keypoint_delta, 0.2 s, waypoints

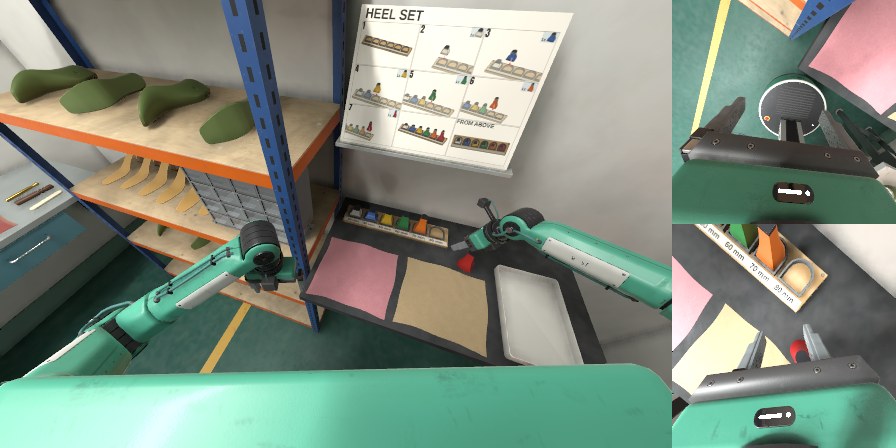R 430 627 446, -21 91 36, 86 0 51, 56. L -153 576 263, 0 100 0, 100 0 2, 110. Base. Camera 731, 0 76 65, 100 0 0

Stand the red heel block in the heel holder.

R545495484490498468466499499 L500500500 B500500500
